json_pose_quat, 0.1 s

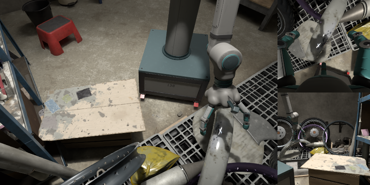R 646 207 265, 26 21 -94, -22 -94 -27, 169, tips 0 -95 179, 82 47 179, -81 47 179. Camera 1080 -31 925, -61 -15 -78, -21 98 -2
{"arm": {"position": [0.646, 0.207, 0.265], "rotation": [0.125, -0.977, 0.127, -0.116], "gripper": 0.169, "thumb": [0.000, -0.095, 0.179], "index": [0.082, 0.047, 0.179], "middle": [-0.081, 0.047, 0.179]}}

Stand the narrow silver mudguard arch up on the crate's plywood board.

{"arm": {"position": [0.655, 0.213, 0.235], "rotation": [0.126, -0.977, 0.127, -0.118], "thumb": [0.000, -0.094, 0.179], "index": [0.081, 0.048, 0.179], "middle": [-0.081, 0.048, 0.179]}}
